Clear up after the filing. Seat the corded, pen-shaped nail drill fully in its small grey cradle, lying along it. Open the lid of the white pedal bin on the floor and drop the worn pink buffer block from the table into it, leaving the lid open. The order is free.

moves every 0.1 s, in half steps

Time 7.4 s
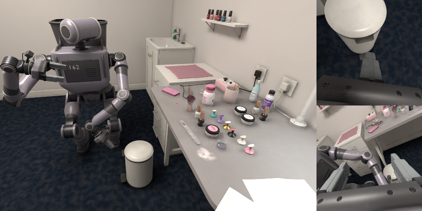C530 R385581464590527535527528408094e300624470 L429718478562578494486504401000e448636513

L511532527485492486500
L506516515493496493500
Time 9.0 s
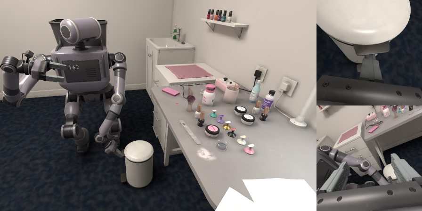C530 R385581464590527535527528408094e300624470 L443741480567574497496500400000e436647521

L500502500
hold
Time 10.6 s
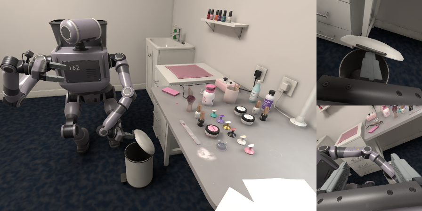C530 R385581464590527535527528408094e300624469 L466696484578547541546500411000e456631512

L562452513504466492500e525454483
L577454518504468492500e535456495
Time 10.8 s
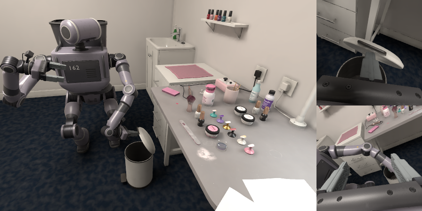C530 R385581464590527535527528408094e300624469 L473691486574544551557500418000e459626510

L588458520504472495500e545464506
L596466520502478496500
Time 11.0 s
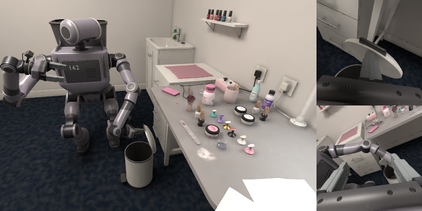C530 R385581464590527535527528408094e300624469 L483686488569542559565500424000e464622511

L596476517502484496500
L579486507502490499500
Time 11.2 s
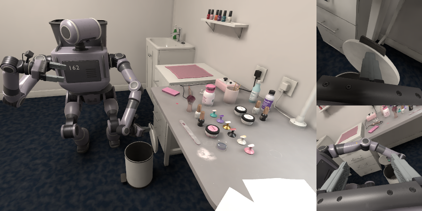C530 R385581464590527535527528408094e300624469 L493684490566541563569500428000e468620512

L559492494502496499500
L533496492
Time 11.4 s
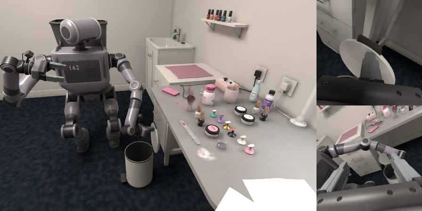C530 R385581464590527535527528408094e300624469 L499683489565541564570500429000e469620513

L509500496500500500500
hold
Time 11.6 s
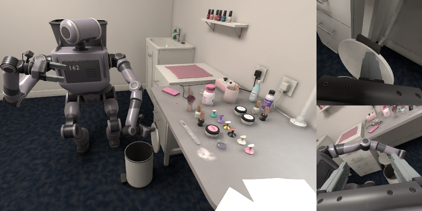C530 R385581464590527535527528408094e300624469 L499683488565541564570500429000e468620512

hold
L500500500
hold
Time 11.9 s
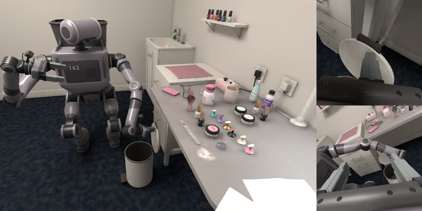C530 R385581464590527535527528408094e300624469 L499683488565541564570500429000e468620512

L491500497
L469500490
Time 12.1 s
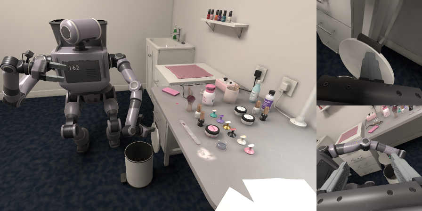C530 R385581464590527535527528408094e300624469 L498683488565541564570500429000e468620512

L456500474495504503500
L467496448485512510500
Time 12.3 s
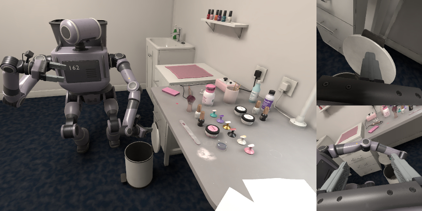C530 R385581464590527535527528408094e300624469 L494683486565542563570500428000e466620511

L487488427477518516540
L507474421474518518540
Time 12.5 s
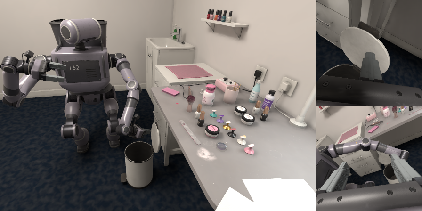C530 R385581464590527535527528408094e300624469 L492682478566551555565497424000e465617509

L518458423471516517540
L517436426470514516540
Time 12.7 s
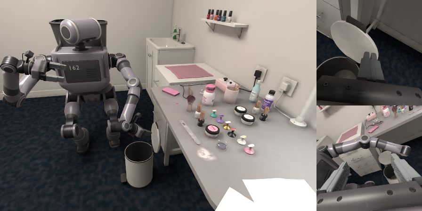C530 R385581464590527535527528408094e300624469 L494678469566561545560493421019e467612509

L513418433470510513532
L508406444473506511500
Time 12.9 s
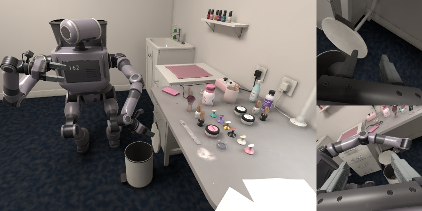C530 R385581464590527535527528408094e300624469 L495669462564568535558487419051e471605509

L503400454475504510500
L500398461475502510500
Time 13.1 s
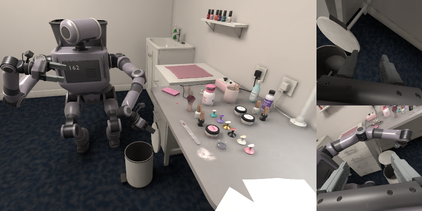C530 R385581464590527535527528408094e300624469 L495658457562574527557481420051e474599511

L499396467475500510500
L498394472475500510500
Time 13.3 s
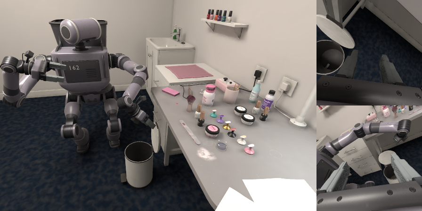C530 R385581464590527535527528408094e300624469 L495647453559578520558476422051e477592512

L500394478473500511500
L508394487473498511500
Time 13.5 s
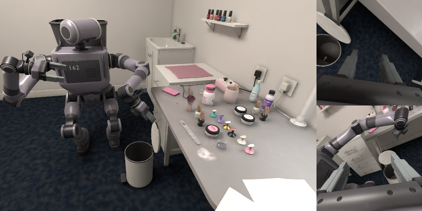C530 R385581464590527535527528408094e300624469 L495638451557581514558472424051e480587515

L522398497475494510500
L544408511478488510500
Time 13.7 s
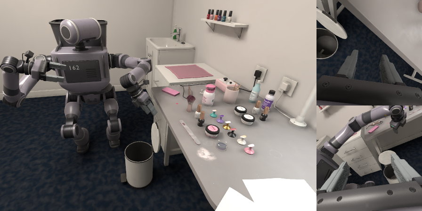C530 R385581464590527535527528408094e300624469 L497624450553585504561466429051e483582518

L565426524482484510500
L581444537487480509500
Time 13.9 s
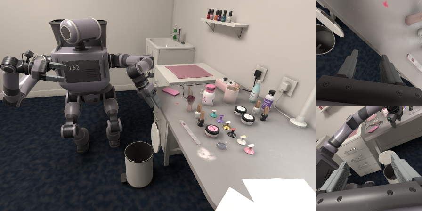C530 R385581464590527535527528408094e300624469 L504615452549587501567463435051e486578523

L589462546490478507500
L595482554493476504500
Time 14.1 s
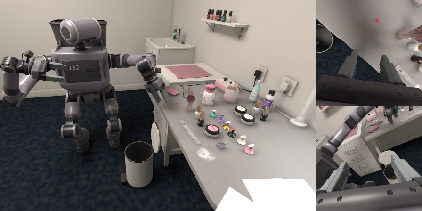C530 R385581464590527535527528408094e300624469 L514611457546589502573463442051e489577527

L593496558497474502500
L593500565499472503500
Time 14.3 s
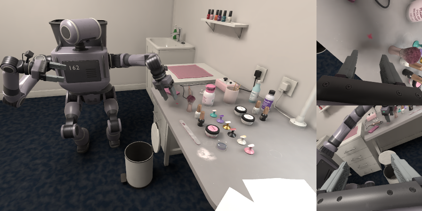C530 R385581464590527535527528408094e300624469 L524610464545589505579463450051e492578531

L588502569501472504500e517496529
L585504575503472505500
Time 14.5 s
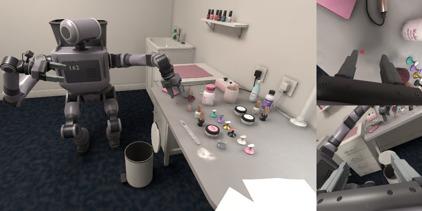C530 R385581464590527535527528408094e300624469 L534610471542590510584465459051e494577534

L576502579508470504500
L556500583512468507500
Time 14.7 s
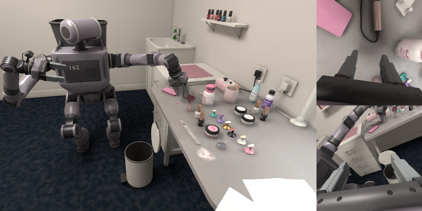C530 R385581464590527535527528408094e300624469 L542611480539591516589467468051e495577536

L533492584516466509500
L515486582518468512500
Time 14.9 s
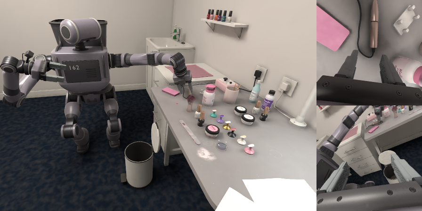C530 R385581464590527535527528408094e300624469 L546610489533591526593472478051e495577537

L502484571518474512500
L497486553514480510500
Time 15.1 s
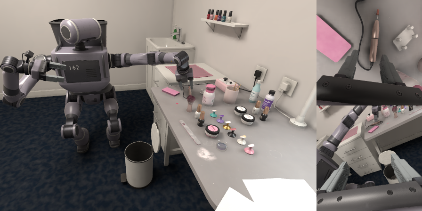C530 R385581464590527535527528408094e300624469 L547608497526590535596478486051e495576537

L498490533509486506500e493484497
L497494514
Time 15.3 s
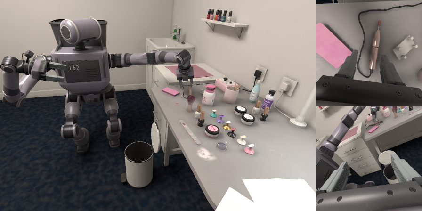C530 R385581464590527535527528408094e300624469 L546607501521589539598481491051e495575537

L498498504503498501500
L500502500
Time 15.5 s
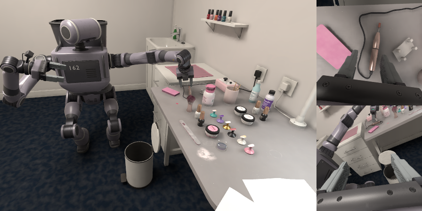C530 R385581464590527535527528408094e300624469 L546607501521589540598481491051e494574537

hold
hold
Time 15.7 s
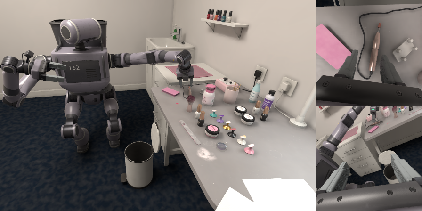C530 R385581464590527535527528408094e300624469 L546607501521589541598481491051e494574536

L517512503500500500483
L534526508
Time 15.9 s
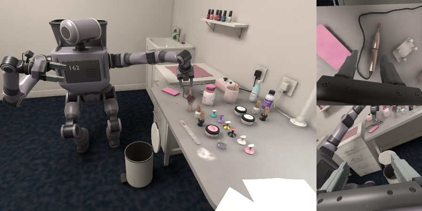C530 R385581464590527535527528408094e300624469 L547608501521589541598481491051e494574536

L536538510
L526544509
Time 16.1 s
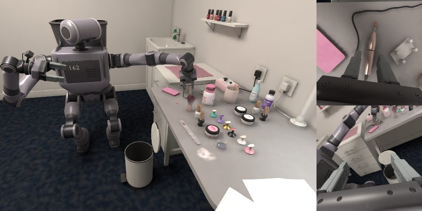C530 R385581464590527535527528408094e300624469 L551612503520589541598482492034e493577533

L515540504
L507532503
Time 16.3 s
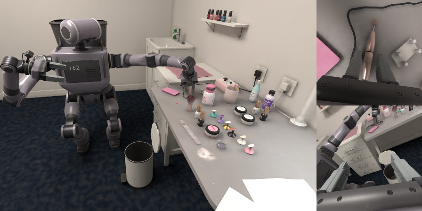C530 R385581464590527535527528408094e300624469 L553616503520589541598481491034e494579533

L501518502
hold
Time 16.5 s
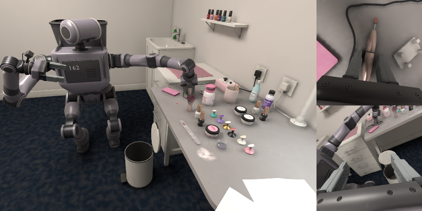C530 R385581464590527535527528408094e300624469 L554619504521589541598481492034e495580535

L499500498
L499500498500500500466
L500500500
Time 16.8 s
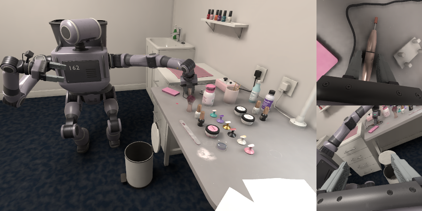C530 R385581464590527535527528408094e300624469 L553619503521589541598481491034e495580535

hold
hold
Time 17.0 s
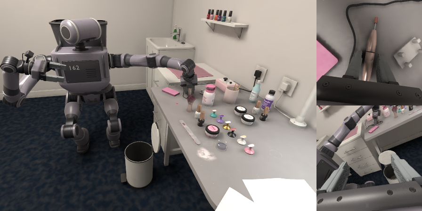C530 R385581464590527535527528408094e300624469 L553619503521589541598481491028e495580535

hold
hold
